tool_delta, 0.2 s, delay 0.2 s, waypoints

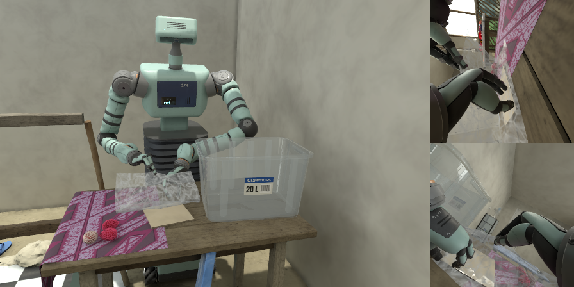R -228 385 1051, 59 63 -51, 26 -74 -62, 0, tips 12 36 105, 14 45 106, 5 38 53. L -154 478 1060, 25 77 -59, 81 17 57, 24, tips 13 -21 104, 18 -58 105, 3 -58 105. Camera 1109, 0 24 97, 100 -2 0

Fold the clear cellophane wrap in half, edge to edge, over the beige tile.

R500499500500500500501t503515494i503485494m500500500 L488501516502501503490t500495500i500505500m500505500
